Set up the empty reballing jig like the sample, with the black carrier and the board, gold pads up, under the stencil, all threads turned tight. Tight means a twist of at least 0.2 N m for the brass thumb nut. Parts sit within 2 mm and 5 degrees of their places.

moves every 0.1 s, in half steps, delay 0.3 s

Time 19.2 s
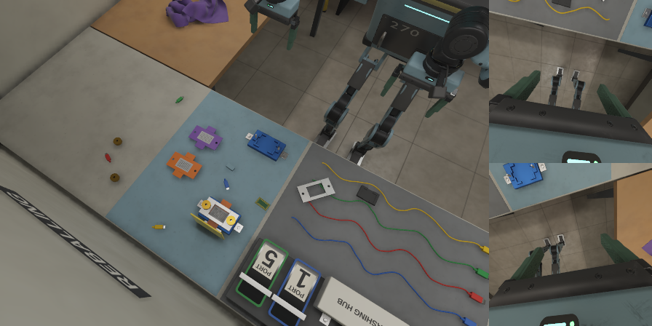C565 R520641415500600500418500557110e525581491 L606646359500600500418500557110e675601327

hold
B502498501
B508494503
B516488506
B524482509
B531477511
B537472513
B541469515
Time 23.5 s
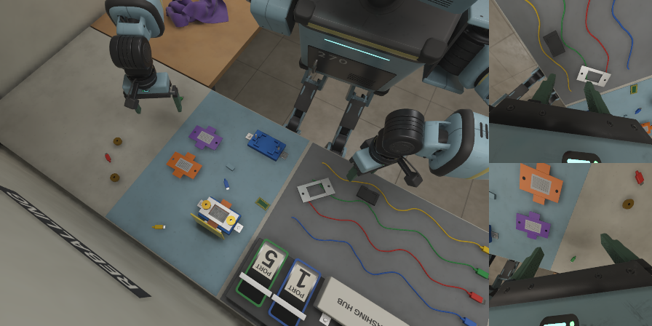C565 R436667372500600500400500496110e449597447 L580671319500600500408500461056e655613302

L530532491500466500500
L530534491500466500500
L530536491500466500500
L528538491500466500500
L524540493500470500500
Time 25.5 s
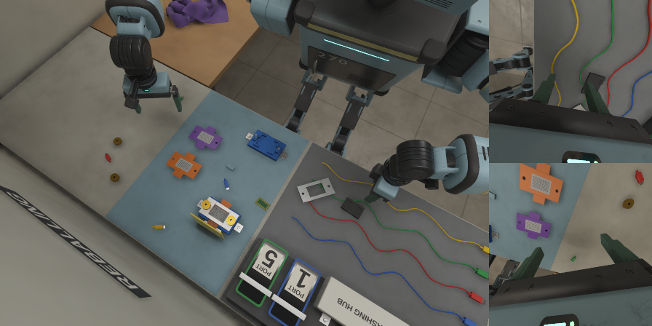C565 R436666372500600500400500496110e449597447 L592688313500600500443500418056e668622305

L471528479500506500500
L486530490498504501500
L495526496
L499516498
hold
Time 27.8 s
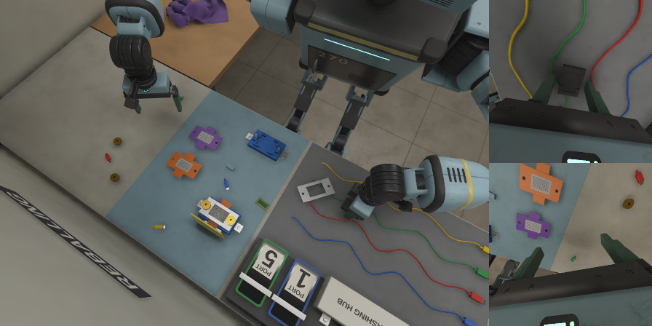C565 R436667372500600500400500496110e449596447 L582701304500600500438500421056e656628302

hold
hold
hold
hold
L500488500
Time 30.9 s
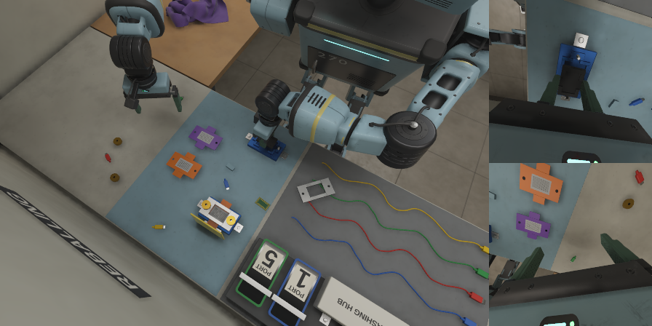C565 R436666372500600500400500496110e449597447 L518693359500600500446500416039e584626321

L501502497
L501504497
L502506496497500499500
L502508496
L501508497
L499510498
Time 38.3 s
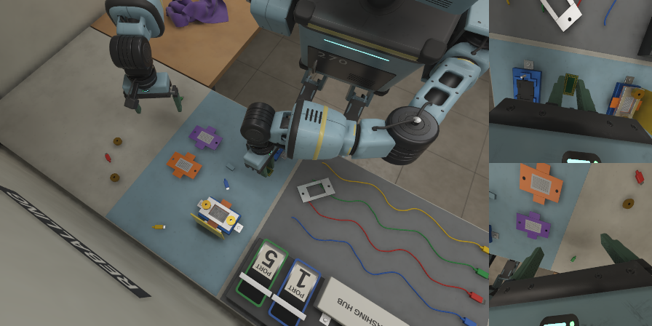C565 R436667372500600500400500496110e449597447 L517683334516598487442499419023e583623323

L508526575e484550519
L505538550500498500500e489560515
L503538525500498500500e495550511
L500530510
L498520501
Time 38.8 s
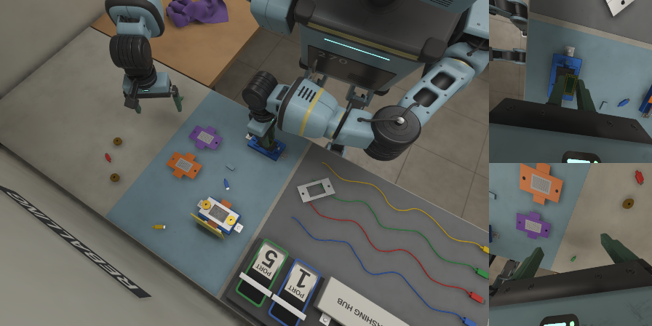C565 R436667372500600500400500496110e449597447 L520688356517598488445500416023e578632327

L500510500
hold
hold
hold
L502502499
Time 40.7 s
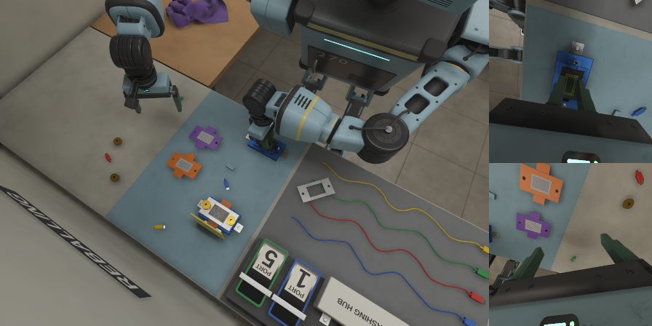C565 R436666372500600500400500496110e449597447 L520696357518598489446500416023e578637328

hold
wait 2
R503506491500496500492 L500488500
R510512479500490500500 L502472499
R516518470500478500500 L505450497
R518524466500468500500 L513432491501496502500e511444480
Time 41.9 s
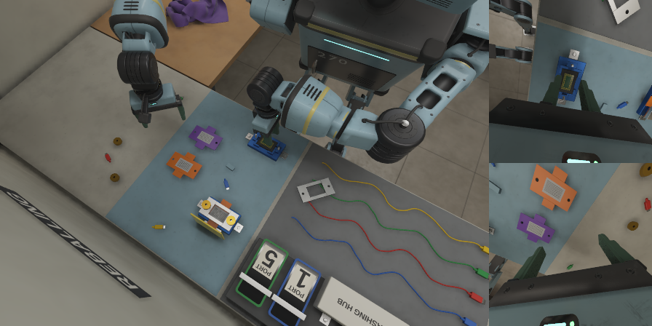C565 R440672363500600500405500470102e449596435 L525680354516598490453499412034e586622320

R518526463500464500500 L588488444502470506500
R518524463500464500500 L588486444502470506500
R518526463498464501500 L588486444502470506500
R517528464498464501500 L587486443502470506500
R516530467500464500500 L587484443500470507500
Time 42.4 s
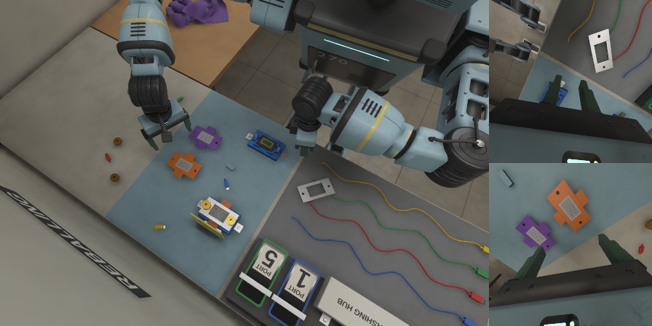C565 R446679352500600500421501439102e450597423 L549674339511599495480498402034e614620304

R516536470500466500500 L588484444500470507500
R514538474500470500500 L586486446502470506500
R508536483500482500500 L580488447502472506500e607494511
R504532492 L572488453501476504500
R502520499 L559488462501482504500
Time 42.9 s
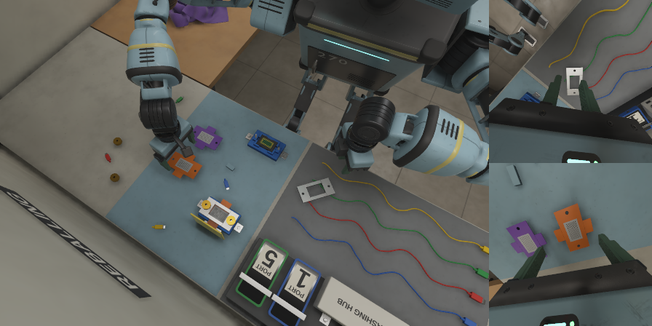C565 R450688343500600501446500416102e452602412 L573670324504600499509498400034e647620301

R498508501 L547492470501488502500
L534494479500494500500
R500502500 L521498485500498500500
L510498493
R500500500
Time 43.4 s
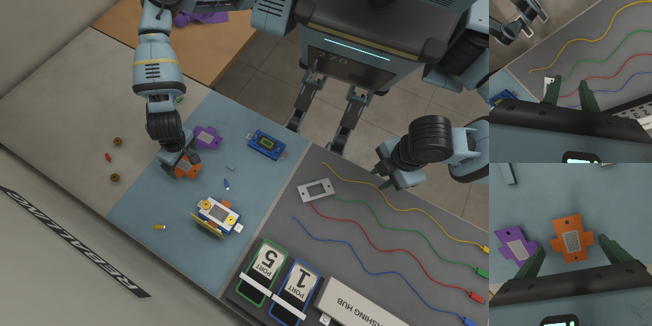C565 R451694342500600500450500413102e452604410 L590667313500600500527500404034e667620305

hold
hold
R497508499
R496516501500498500500
R494524502
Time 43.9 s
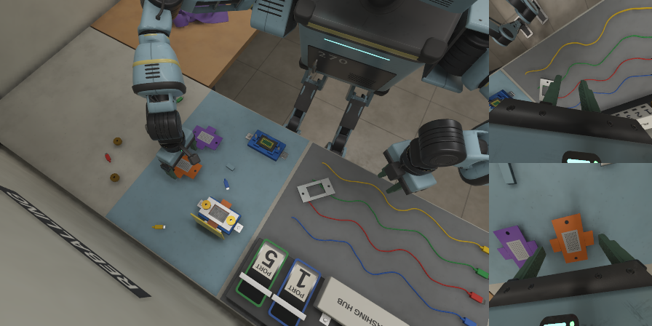C565 R451694342500600500450500413102e452604410 L592666312500600500527500404034e668620305

R494526502
R496520501
R498512501
R500506500
hold
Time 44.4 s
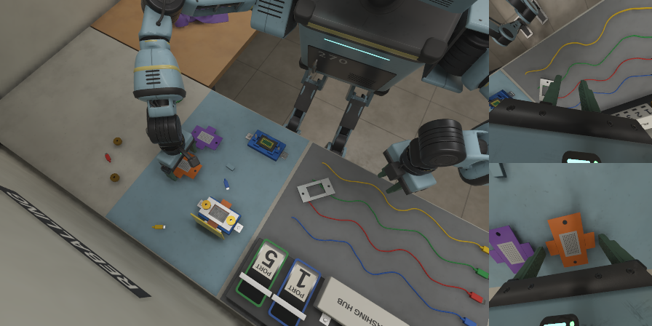C565 R449699342500600500451500413102e452607409 L592666312500600500527500404034e668620305

hold
R500500500500500500481
hold
hold
hold
hold
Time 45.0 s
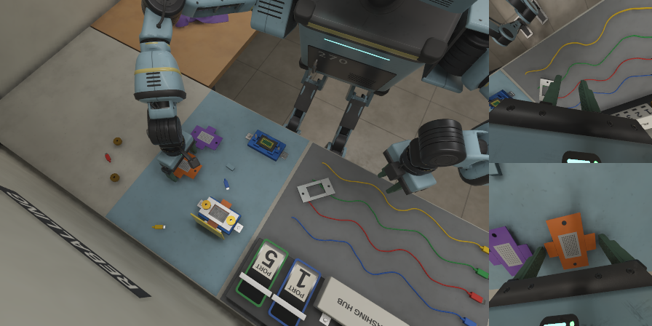C565 R449700342500600500451500413094e452607408 L592666312500600500527500404034e668620305

hold
R500488500
R500472500
R506452501
R515438504
R540436509500502500500
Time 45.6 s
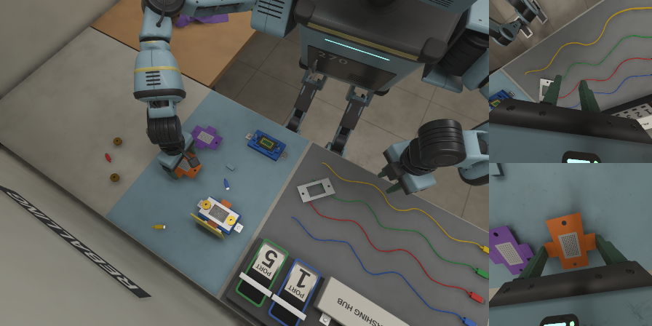C565 R449697342500600500451500413089e452606409 L592666312500600500527500404034e668620305

R567446517
R585468522500502500500
R595488525
R597498525502502499500
R599500524502504499500e503500493
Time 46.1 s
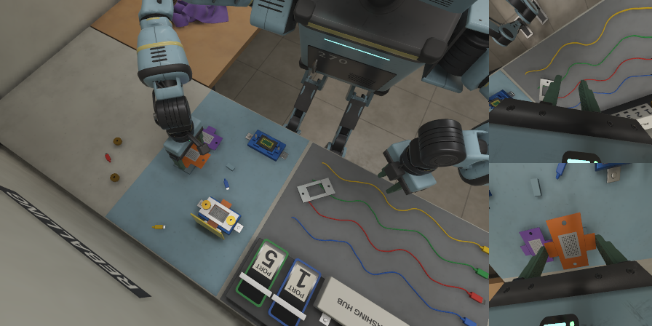C565 R463683345499600500450499413089e453596414 L592666312500600500527500404034e668620305

R599500524e503510486
R597502525501502497500e504512481
R599500524501502497500e505518472 L500500500
R599502524e508518465
R594504523500502500500e507526461
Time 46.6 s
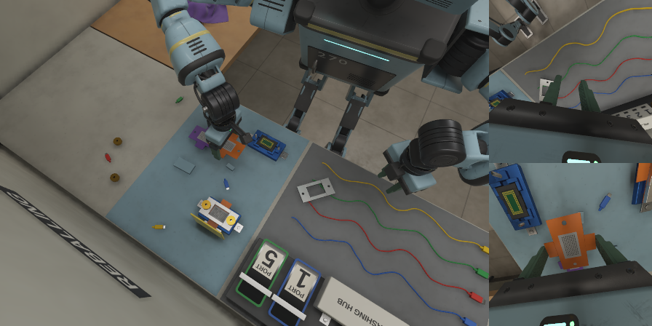C565 R490683351500600500448500415089e455595411 L592666312500600500527500404034e668620305

R585508522e508542456
R570516517502502499500e508542458
R552524513e507544464
R530528508e505538475
R512526504
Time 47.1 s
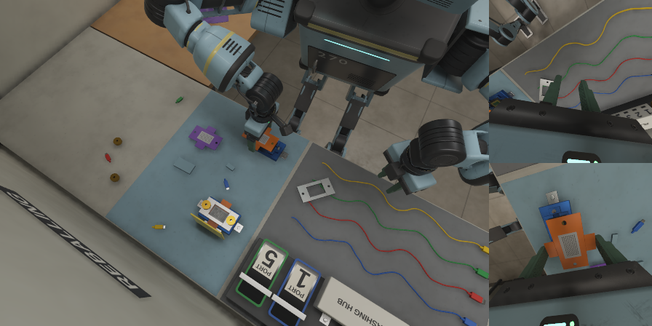C565 R514685357500600500446500416089e457603400 L592667312500600500527500404034e668620305

R503518501
R500508500
R500502500
hold
hold
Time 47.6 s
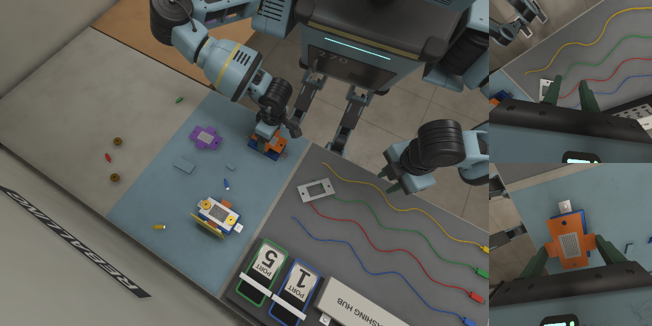C565 R519690358500600500446500416089e457609396 L592667312500600500527500404034e668620305

hold
R497502499
R494504499
R493506500499498498500
R493508500
R496508501
R498508501
R500510500
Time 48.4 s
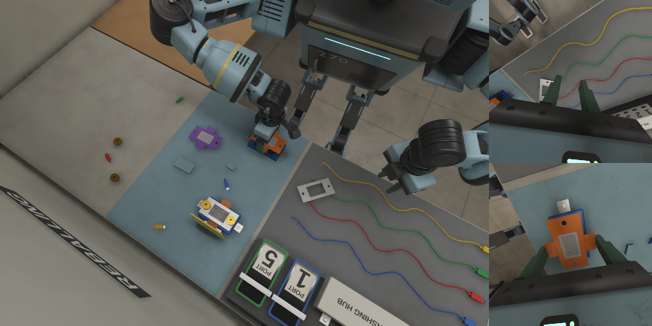C565 R517691358501600500447500415089e457610397 L592667312500600500527500404034e668620305

R500510500
R500510500
R500510500
R500510500
R500510500
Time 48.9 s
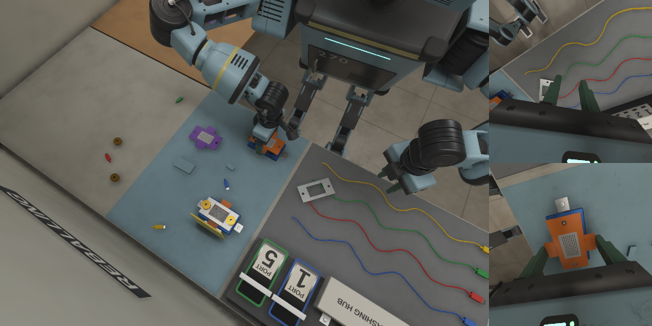C565 R517694358501600500447500415089e457611397 L592667312500600500527500404034e668620305

R500508500
R500504500
R500502500
hold
hold
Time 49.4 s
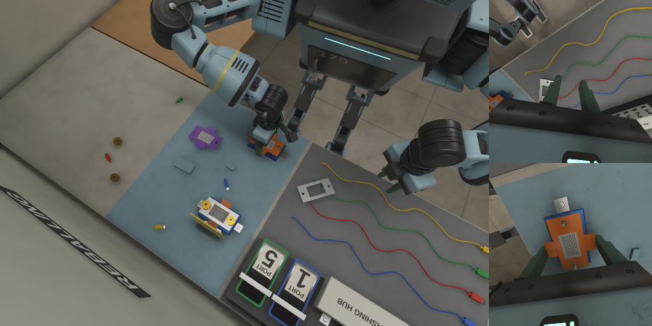C565 R517697358501600500447500415089e457612396 L592667312500600500527500404034e668620305

R500502500500500500511
hold
hold
hold
hold
hold
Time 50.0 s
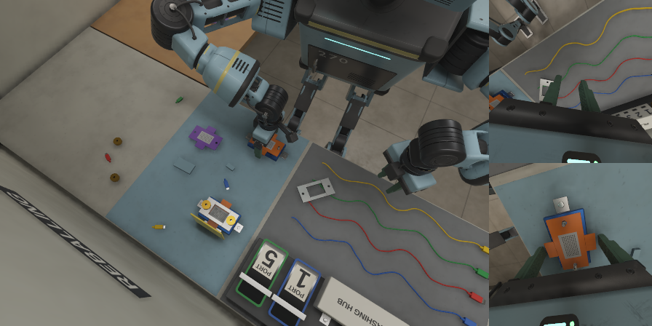C565 R517697358500600500447500415100e457612396 L592667312500600500527500404034e668620305

R500486500 L487506502500500500536
R500472500 L472514505
R496452501e494478516 L452526511
R487434502500498500500e492470527 L433538515
R463430506500492500500e479464554 L415546517
R437436511500486500500e471476574 L409550519
R417454513500482500500e465490587 L407550520
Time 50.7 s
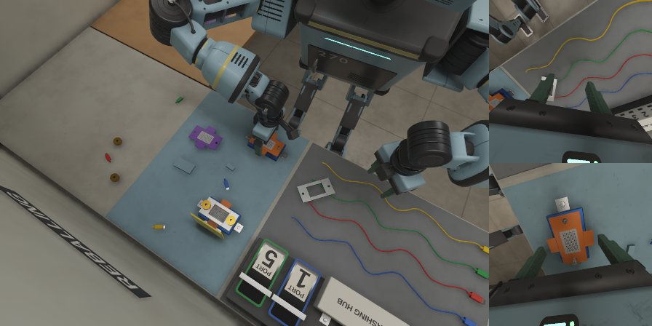C565 R516689358500600499447500415100e456607400 L584671313500600500527500404070e658622302

R404474515500482500500e467506590 L413552518
R399484516500484500500e474514586 L430554514
R399484516498484501500e481516581 L449550511
R399484516499482503500e484518576 L473544506
R399486516501482502500e489518568 L489534502
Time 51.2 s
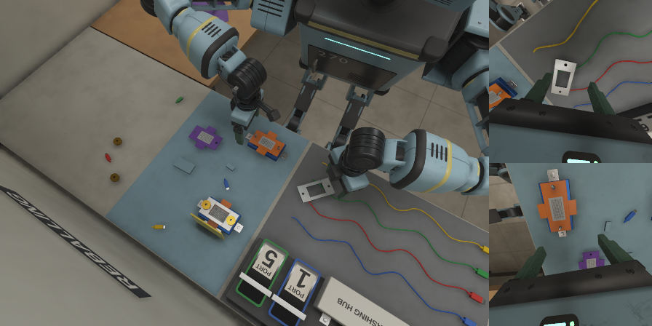C565 R496676362501600499459500409100e447605423 L560685318501600500527500404070e633629301

R399484516500482500500e495514559 L497520499
R399484516498482501500e497514553 L500508500
R399486516499482503500e498518543 L503502501500498500500
R401484515499484503500 L500500500
R408486515501484502500
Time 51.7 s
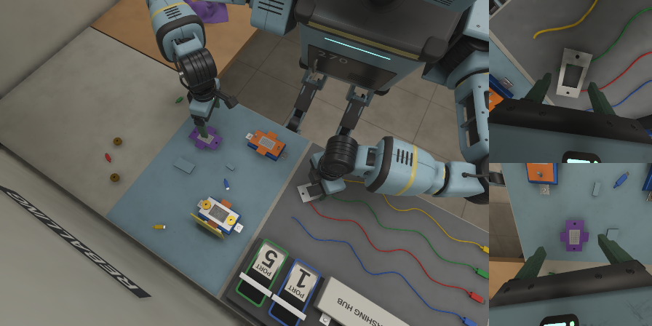C565 R468671367501600500475500403100e445610442 L555694319500600500527500404070e629633301

R417488513501486502500 L500500500
R432490510501490502500
R445492509498492501500
R463494506
R478496503
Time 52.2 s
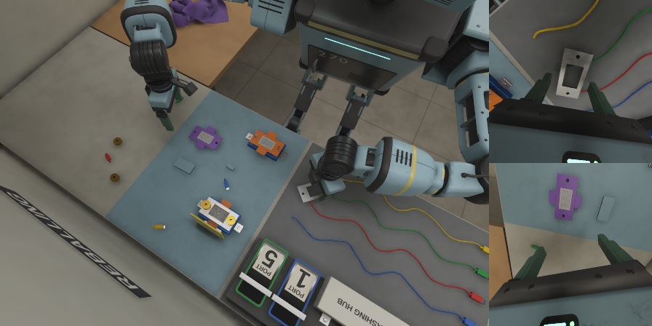C565 R443668371501600500489500401100e445612448 L555694319500600500528500404070e629633301

R488498501501500502500
hold
hold
hold
L501508497
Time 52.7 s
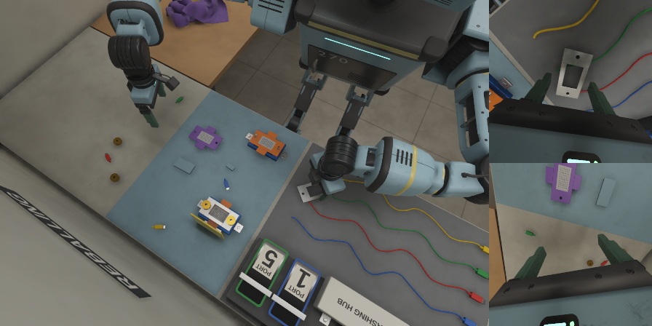C565 R435667373500600500492500400100e445612449 L555694319500600500528500404070e629633301

L502518496500502500500
L502524496
L499526496
L499520498
L500512500
L500506500
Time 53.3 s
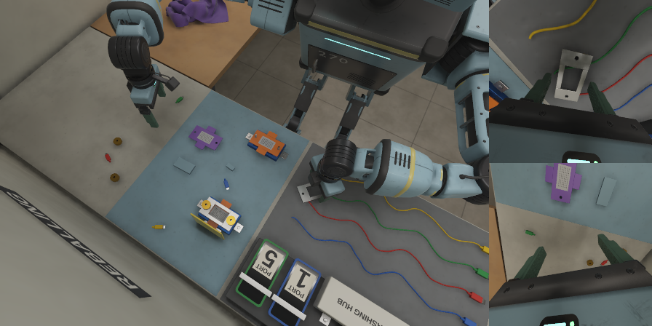C565 R435667373500600500492500400100e445612449 L555698318500600500527500404070e630636302

hold
hold
L500500500500500500473
hold
hold
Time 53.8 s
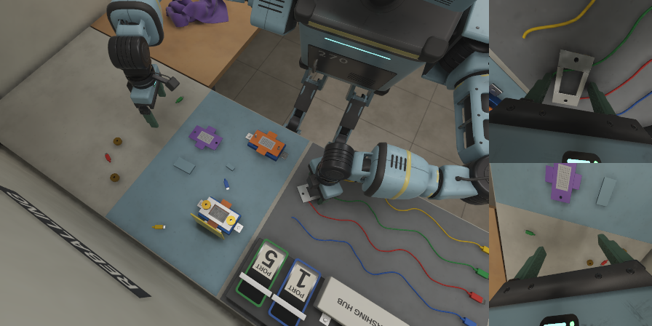C565 R435667373500600500492500400100e445612449 L555701318500600500527500404070e630637302

hold
hold
hold
L500486500
L500470500500502500500
L497448502500508500500
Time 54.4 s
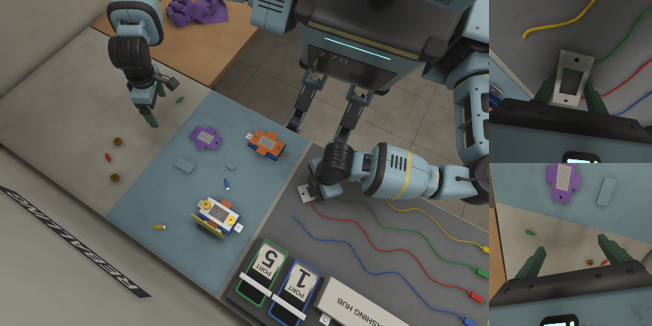C565 R435667373500600500492500400100e445612449 L555701318500600500527500404053e630637302

L492432510500516500500
L476430526500524500500
L462442540500532500500
L450462554500536500500
L444482563500538500500
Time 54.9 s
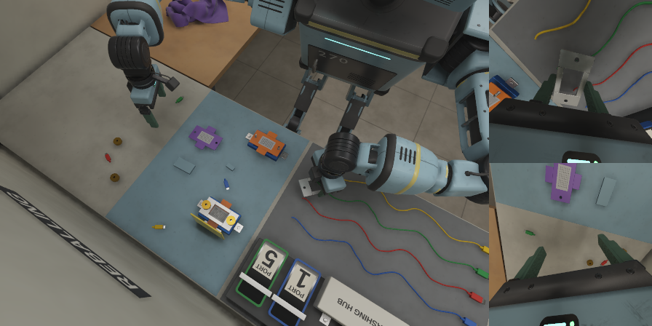C565 R435667372500600500492500400100e445612449 L553687321500600500516500401053e627630301

L440494565500536500500e424490523
L440498565500536500500
L439500566500536500500
L442502567500536500500
L440502565501536502500
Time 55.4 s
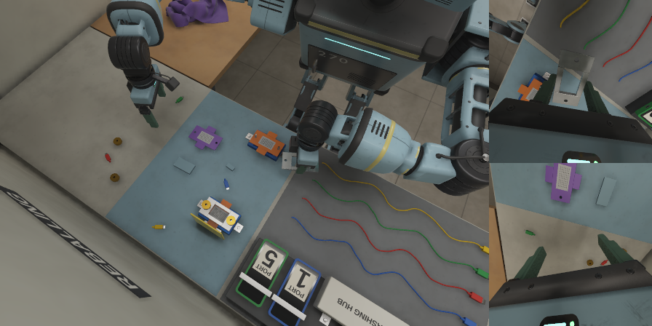C565 R435667373500600500492500400100e445612449 L537681337500600500481500402053e608626307

L444506563501534502500
L451514556500528500500
L462522543498522501500
L475528524499512503500
L490528510
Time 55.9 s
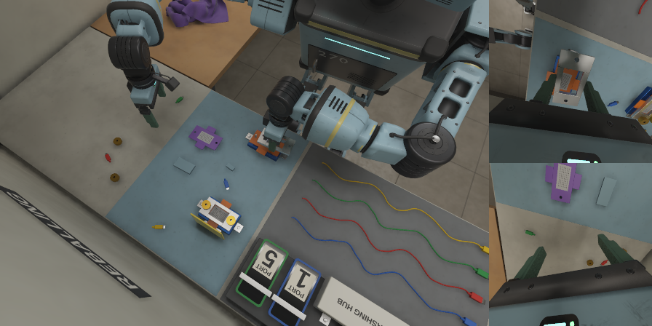C565 R435667373500600500492500400100e445612449 L522683355501600500451500413053e589627318

L498518501
L500508500
hold
hold
hold
